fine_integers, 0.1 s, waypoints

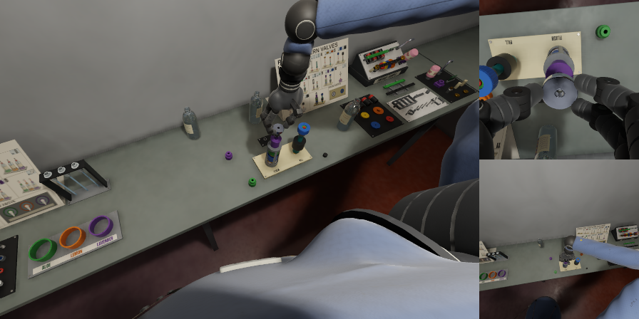R 589 -362 261, 2 1 -100, 6 100 2, 32, tips 0 -29 176, 15 26 178, -15 25 178. Base. Head -21 57. Camera 122 -34 890, 51 -19 -84, -36 -93 0
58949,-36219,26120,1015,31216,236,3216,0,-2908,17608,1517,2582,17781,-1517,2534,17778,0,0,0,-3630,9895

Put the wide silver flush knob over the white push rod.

59058,-36209,25360,1022,31178,246,1860,0,-2364,17457,1517,2264,17644,-1517,2228,17642,-12,71,1,-3602,9888
